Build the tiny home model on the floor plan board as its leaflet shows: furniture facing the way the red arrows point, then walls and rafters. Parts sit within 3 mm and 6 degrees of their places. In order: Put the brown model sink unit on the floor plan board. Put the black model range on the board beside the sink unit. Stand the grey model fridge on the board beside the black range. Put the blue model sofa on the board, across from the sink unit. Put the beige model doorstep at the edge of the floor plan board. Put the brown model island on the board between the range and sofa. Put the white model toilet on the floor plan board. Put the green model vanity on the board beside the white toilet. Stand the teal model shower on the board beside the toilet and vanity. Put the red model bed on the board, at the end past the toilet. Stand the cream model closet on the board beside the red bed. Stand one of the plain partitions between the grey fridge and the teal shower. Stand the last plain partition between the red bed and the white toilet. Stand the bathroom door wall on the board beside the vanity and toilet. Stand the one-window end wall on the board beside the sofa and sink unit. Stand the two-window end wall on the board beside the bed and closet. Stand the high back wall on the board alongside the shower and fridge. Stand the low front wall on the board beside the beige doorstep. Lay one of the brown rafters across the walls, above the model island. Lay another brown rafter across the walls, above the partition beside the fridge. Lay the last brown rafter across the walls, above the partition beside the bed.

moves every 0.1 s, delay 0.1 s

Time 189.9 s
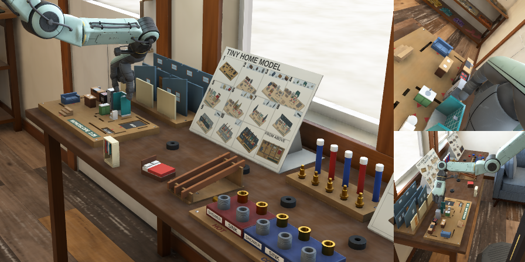C521 R434658758499600501443498582043t519513649i519598650m508553588r487549578e388584687

R499495499
hold
hold
hold
R502496495500502500500t500498500i500502500
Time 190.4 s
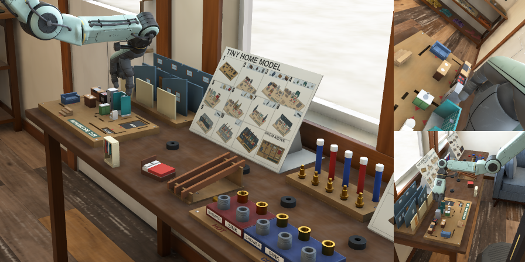C521 R434654758499600501443498582042t519514649i519598650m508552589r487548580e387585686

R505492487500505500500
R508494474500509501500
R511498462500513501500
R515501454500515500500
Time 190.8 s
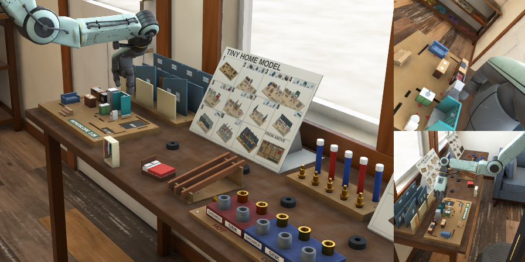C521 R436652752498600501449498586044t519513649i519600650m508552589r487548580e385588681

R516504451500516500500
R516506450499517500500
R516507450499518500500
R516506450500517500500
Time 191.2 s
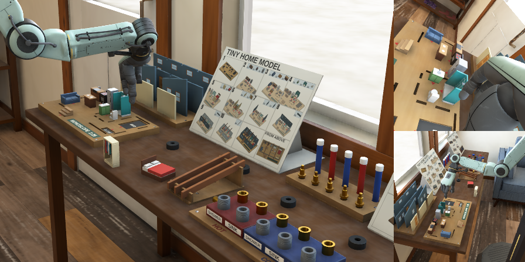C521 R443653730499600502472498596045t519512649i519600650m508552589r487548580e378595668

R516506450499517500500
R516506450499517499500
R516506450499517499500
R516506451499517500500
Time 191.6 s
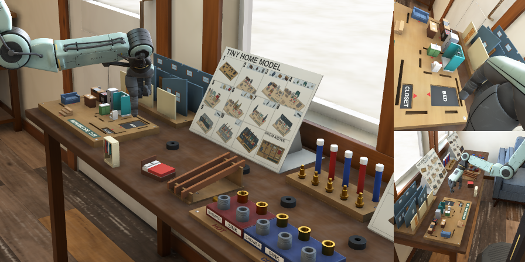C521 R450656708499600503499497600045t519512649i519600650m508552589r487548580e372599658

R517506451499517500500
R517507450499517500500
R517506450499517499500
R516506450499517499500
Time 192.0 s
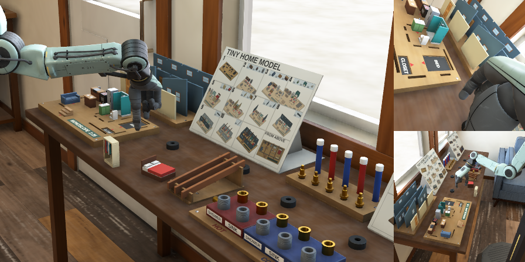C521 R457658686500600503525497597045t519512649i519600650m508552589r487548580e369600652

R516506450499517500500
R516507451499517500500
R516507453499517499500
R515508457499515499500
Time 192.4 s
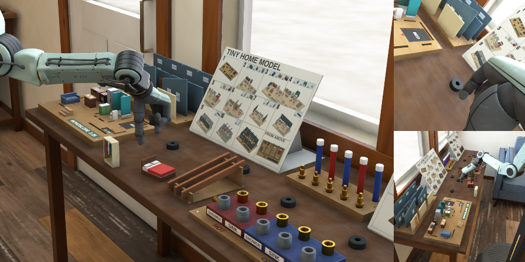C521 R464661663500600503550497587045t519512649i519600650m508552589r487548580e369600646

R513508462499513500500
R509510473499509500500
R506510484499506499500
R503506493
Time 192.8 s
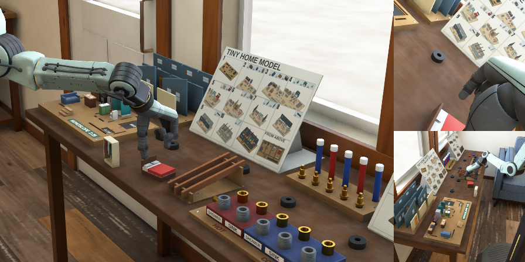C521 R469665647501600503566497575045t519512649i519600650m508552589r487548580e370599642

hold
R500500500499500500500
R500500501
hold
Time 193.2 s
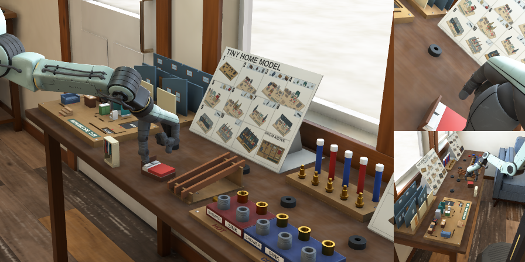C521 R470667645501600502567498574045t519512649i519600650m508552589r487548580e370599641

hold
R500505500
R500511500
R500516500
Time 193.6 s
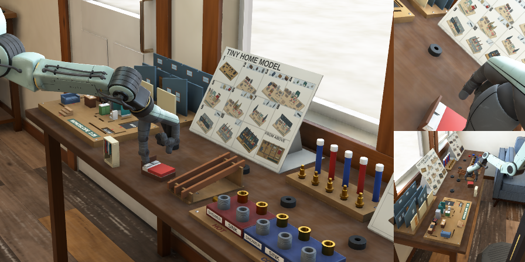C521 R470668645501600502567498574045t519512649i519600650m508552589r487548580e371599641

R500518500
R500517500500501500500
R500513500
R500507500
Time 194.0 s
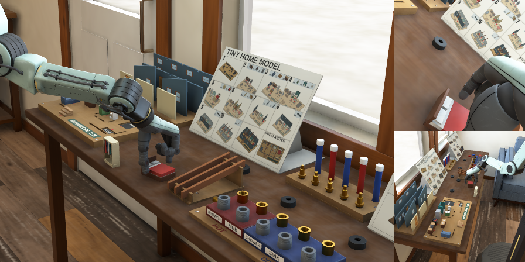C521 R470675645501600502568498573045t519512649i519600650m508552589r487548580e372599641

hold
hold
Rt500501500i500498500
Rt500505500i500495500
Ri500495500
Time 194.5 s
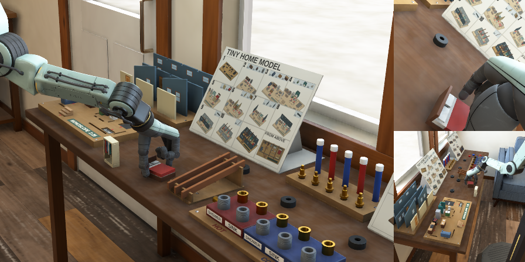C521 R470677645501600502568498573044t519513649i519599650m508552589r487548580e373598641

Rt500505500i500495500
Rt500504499i500495500
Rt500504500i500495500
Rt500504500i500495500
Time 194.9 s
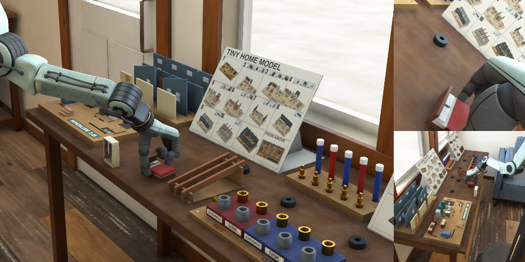C521 R470677645501600502568498573034t519519649i519592650m508552589r487548580e373598641

Rt500504500i500495500
Rt500502500i500498500
Rt501505499i501495499m500500498r500500498
Rt501509499i501491499m500500496r500500496
hold
R500499500t501511499i501489499m500500496r500500496
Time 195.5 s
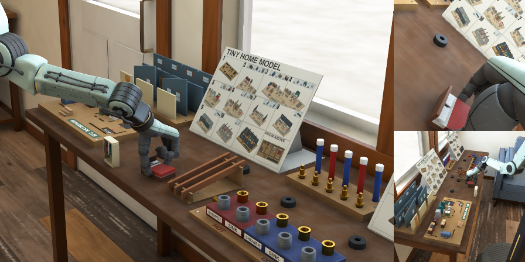C521 R470677645501600502568498573031t519521649i520589650m508553586r487549577e372598641

R500493500m500500496r500500497
R500487500m500500496r500500497
R500484500m500500496r500501497
R500485500
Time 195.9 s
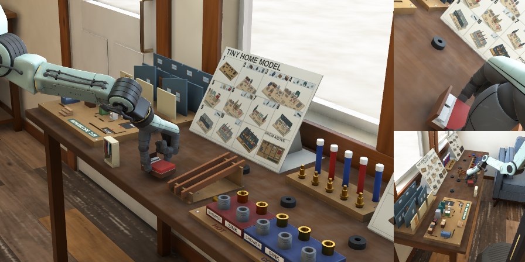C521 R470673645501600501568498573031t520521649i519589650m508553582r487549573e372599641

R500490500t500511498m500500496r500501497
hold
R500500500m500501497r500501497
hold
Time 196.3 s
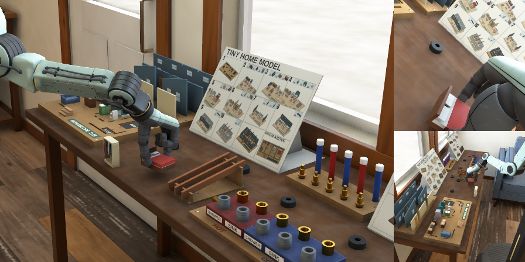C521 R470670645501600502568498573031t519521649i519589650m508553577r487550570e371599641

R500500501
R499499505500503500500r500501499
R497499510500506500500
R494499518500510500500
R492499525500514500500
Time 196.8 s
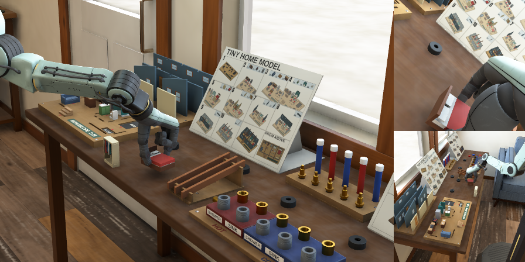C521 R470670647501600502570498571031t519521648i519589650m508554576r487551568e369600643

R491498528500517499500
R491498530500518499500
R491499532500518499500
R491499532500518499500
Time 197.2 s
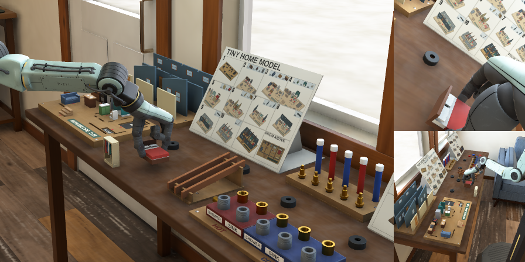C521 R467669658502600501585498553031t519521648i519589650m508554576r487551567e357604649

R491498530500518500500
R491498529500518500500
R491499529500517500500
R491499529500517500500
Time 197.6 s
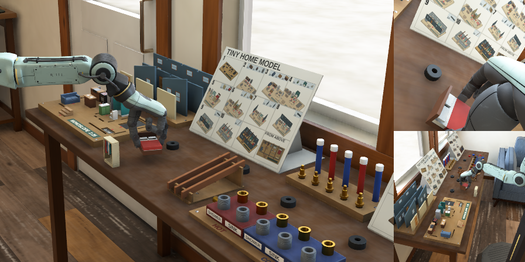C521 R462669673502600500597498524031t519521648i519589650m508554576r487551567e348605652

R492498529501517500500
R492499528501516500500
R492499529500517500500
R492498530500518500500
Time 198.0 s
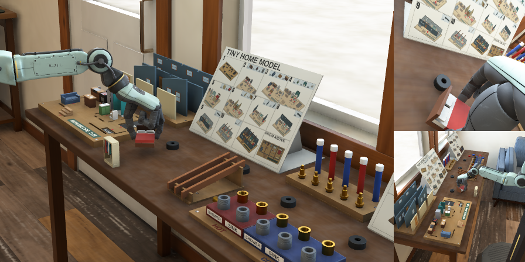C521 R459668686502600500600498499031t519521648i519589650m508554576r487551567e346605654

R491498531500518500500
R491499531500518500500
R491498532500519500500
R491498532500519500500
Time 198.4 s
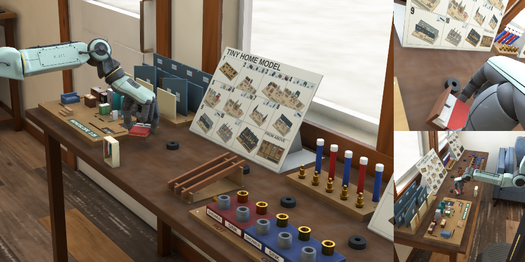C521 R455668699503600498596497471031t519521648i519589650m508554576r487551567e350604660

R492498532500518501500
R492498531501518501500
R491499531501519501500
R491499531500518501500
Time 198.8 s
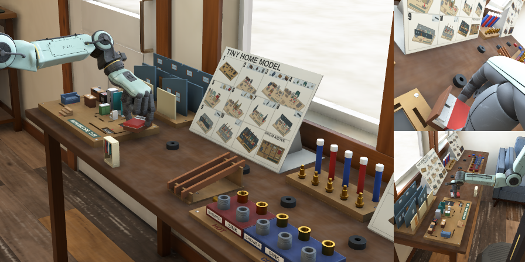C521 R451667713503600498583497445031t519521648i519589650m508554576r487551567e358601671

R492500530500517501500
R493502527500516501500
R494504522500513501500
R495506516500509501500
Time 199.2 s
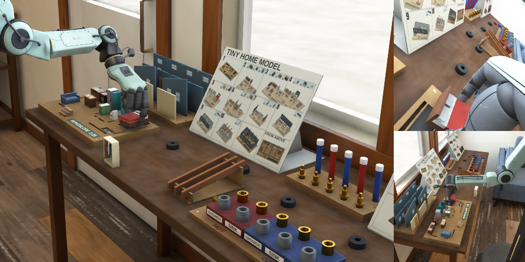C521 R447668727502600498565497424031t519521648i519589650m508554576r487551567e367595685

R497506509500505501500
hold
hold
R500499500501500500500
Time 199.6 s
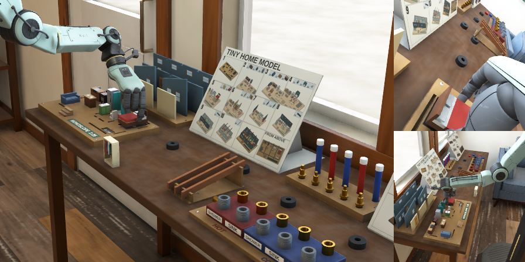C521 R446670731501600497558497419031t519521648i519589650m508554576r487551567e370591692

R500500500
hold
R500500500500501501500
R499501500502501504500
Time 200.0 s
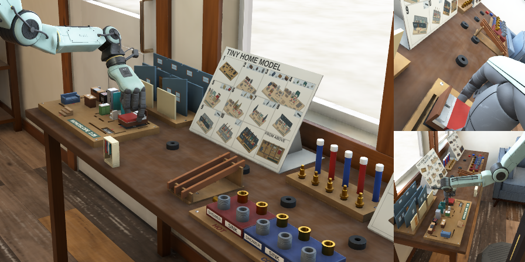C521 R446670731501600498558498419031t519521648i519589650m508554576r487551567e370591692

R499503500502500505500
R500504499501500503500
R501503500
R503502500
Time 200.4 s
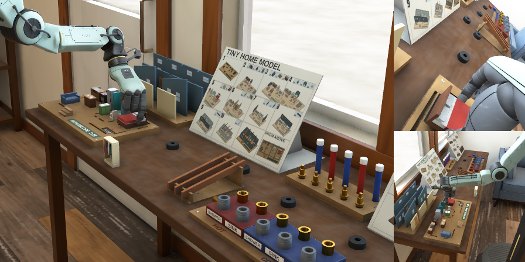C521 R446671731496600500557502418031t519521648i519589650m508554576r487551567e372590692

R505500499
R503500499500500499500
R501501500499500497500
R499502501498500495500
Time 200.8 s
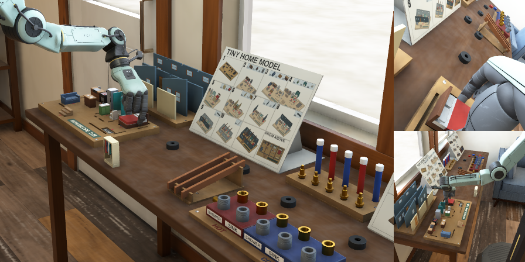C521 R447672731496600500557502418032t518521648i519589650m508554576r487551567e373589692

R498502501498500495500
R498502501
R498502500500500499500
hold
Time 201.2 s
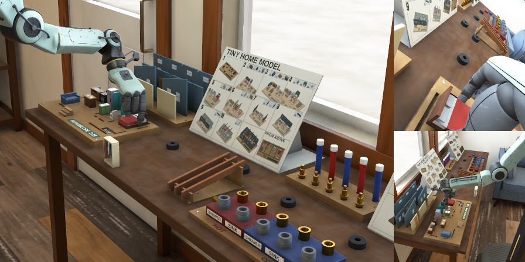C521 R446673731502600497557497418032t518521648i519589650m508554576r487551567e371590693

hold
Rt501509499i501492498
Rt500503500i500497500
Rt500499500i500500501
Ri500501500
Rt500499500
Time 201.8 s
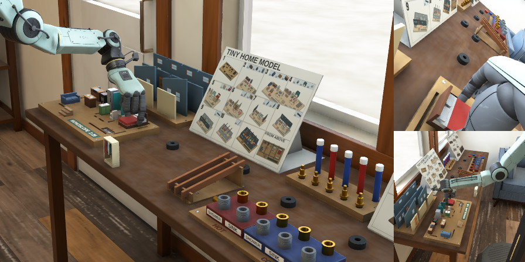C521 R446673731502600498557497418033t519520648i519590651m508554576r487551567e371590693

Rt500499500i500501500
Rt500497500i500502500
Rt500493500i500508500m500499503r500499503
Rt500493500i500508499m500500507r500499506
Rt500496500i500506500m500500507r500499506
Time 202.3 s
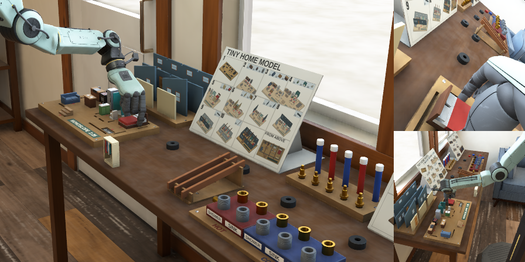C521 R446673731502600498557497418038t519516648i519594650m508553577r487551568e371590693

Rt501499500m500500507r500499507
Rt501501500m500499506r500499506
R500499500m500499505r500499505
R500495500r500499503
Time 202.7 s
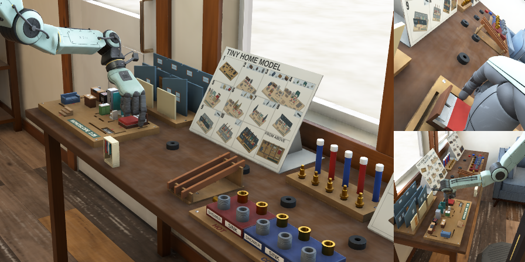C521 R446673731502600498557497418045t519512648i519600650m508553586r487549577e371590693

R500490500m500500502
R500484500
R499480500
R500481500
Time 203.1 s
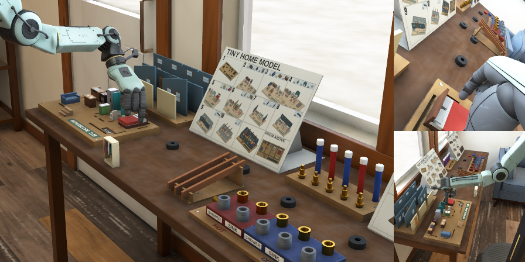C521 R446670731502600498557497418044t520513648i519600650m508552589r487548579e370591691

R500487500
R500494500
R500498500
hold
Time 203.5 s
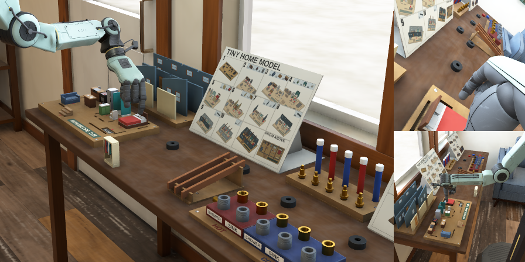C521 R446663731502600498557497418044t520513648i519600650m508552590r487548580e369592690

hold
R499499493t500499500
R498498484499500501500
R497497473498500503500
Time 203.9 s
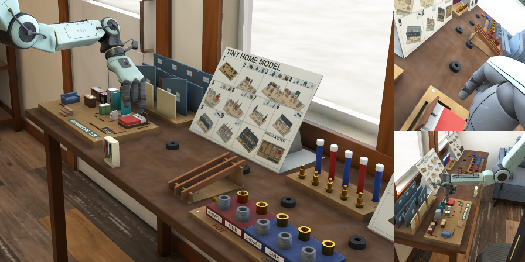C521 R446662729502600497557497418044t520513648i519600650m508552590r487548580e369592689

R496496463498501504500
R495495456497501504500
R495495452497501504500
R495495450497500505500
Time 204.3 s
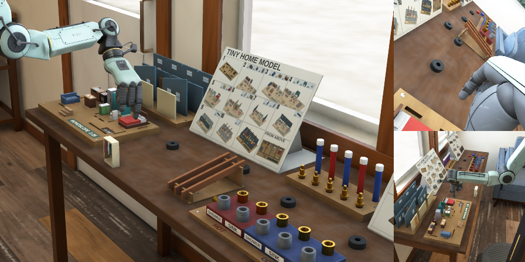C521 R444660715497600494557497418044t520513648i519600650m508552590r487548580e364597680

R494495450496500505500
R494495451496501505500
R495495451496501505500
R495496452496501504500
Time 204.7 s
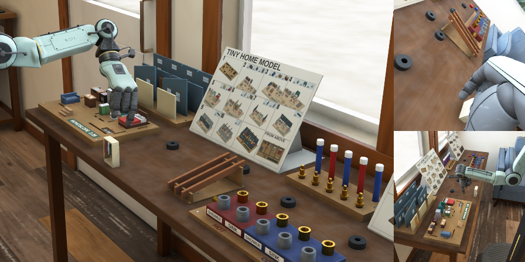C521 R440658690488599490556499417044t520513648i519600650m508552590r487548580e358602668

R495496454496501504500
R495498457496500504500
R496501462497500504500
R497504473497500502500
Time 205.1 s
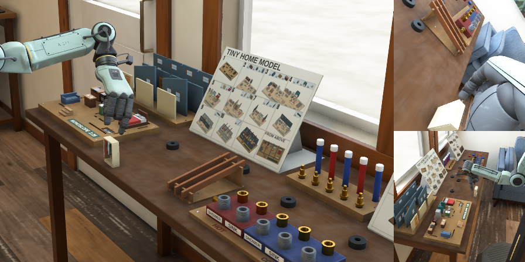C521 R438656670481597486556499417044t520513648i519600650m508552590r487548580e353604660

R498506484498500501500
R499505493
hold
hold
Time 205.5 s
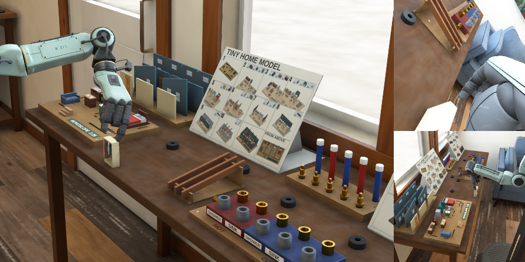C521 R437658663480597484556498417044t520513648i519600650m508552590r487548580e350604658

hold
R500507500
R500515500
R500517500
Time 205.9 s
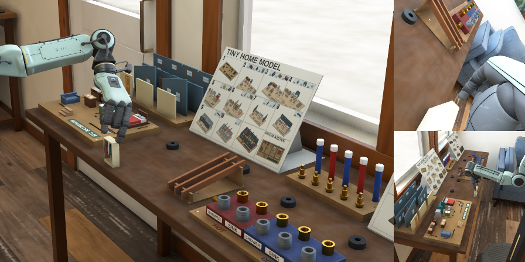C521 R437661663480597484556498417044t520513648i519600650m508552590r487548580e351604658

R500515500
R500509500
hold
hold
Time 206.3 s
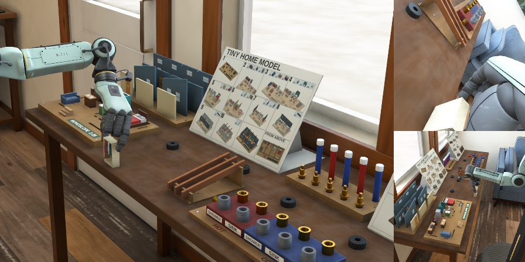C521 R437666663480597484556498417044t520513648i519600650m508552590r487548580e351604658

Rt500502500i500499499
Rt500506500i500496499
Ri500495500
Rt500505500i500495500
Rt500504500i500495500
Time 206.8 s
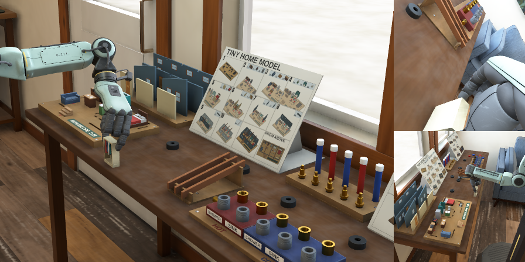C521 R437666663480597484556498417037t520517648i519595650m508552590r487548580e351604658

Rt500504500i500495500
Ri500495500
Rt500501500i501499500
Rt500505500i501495500m500500498r500500498
Rt500509499i501492499m500499496r500500496
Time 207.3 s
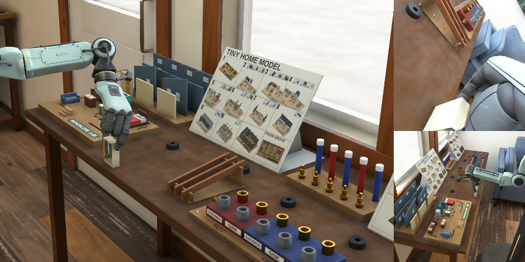C521 R437666663480597484556498417034t520519649i519592650m508552590r487548580e351604658

R500499500t501510499i501491499
R500494500t501511499i501489499m500500496r500500496
R500487500m500500496r500500497
R500484500m500500496r500500497
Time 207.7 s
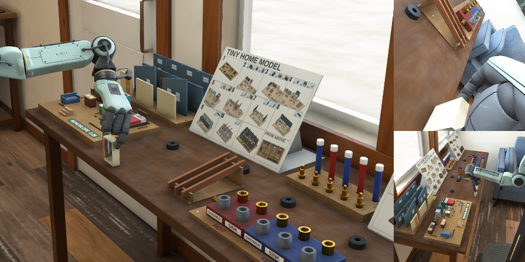C521 R437664663480597484556498417032t520521649i520591650m508552585r487548575e351604658

R500485500m500500496r500501497
R500491500
Rm500500496r500501497
hold
